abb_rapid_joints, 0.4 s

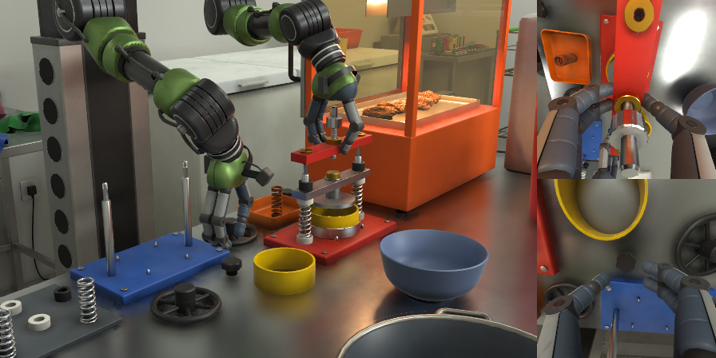R joints 5 19 55 38 -87 67, 538 -191 74, 0 -1 -100, 21 -98 0, 40, tips 0 -29 146, 12 28 147, -12 28 146. L joints -22 10 86 -17 -59 -154, 569 58 189, 0 1 -100, 100 0 0, 29, tips 0 25 145, 12 -22 146, -12 -22 146. Torso joints 837. Base. Camera 1282 -932 488, -63 72 -29, 75 66 0
T_ROB_R: MoveAbsJ [4.6,18.6,54.5,37.8,-87.2,66.7], vmax, fine, tool0;
T_ROB_R: g_MoveTo 39.7;
T_ROB_R: Set_thumb [0.0,-28.7,145.6];
T_ROB_R: Set_index [11.5,27.9,146.8];
T_ROB_R: Set_middle [-11.5,28.2,146.4];
T_ROB_L: MoveAbsJ [-21.6,9.9,86.1,-16.5,-59.1,-154.5], vmax, fine, tool0;
T_ROB_L: g_MoveTo 29.2;
T_ROB_L: Set_thumb [0.0,24.7,144.9];
T_ROB_L: Set_index [11.5,-21.5,145.6];
T_ROB_L: Set_middle [-11.5,-21.7,145.9];
Set_torso [836.7];
Set_base [0.0,0.0,0.0];

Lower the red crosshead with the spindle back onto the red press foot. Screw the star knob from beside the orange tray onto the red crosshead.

T_ROB_R: g_MoveTo 39.2;
T_ROB_R: Set_thumb [0.0,-28.7,145.2];
T_ROB_R: Set_index [11.5,27.0,146.5];
T_ROB_R: Set_middle [-11.5,27.5,146.6];
T_ROB_L: MoveAbsJ [-21.6,9.7,85.2,-16.7,-58.0,-154.1], vmax, fine, tool0;
T_ROB_L: g_MoveTo 14.4;
T_ROB_L: Set_thumb [0.0,-11.1,127.0];
T_ROB_L: Set_index [11.5,5.7,133.5];
T_ROB_L: Set_middle [-11.5,5.5,133.9];
Set_base [0.1,-0.1,0.0];
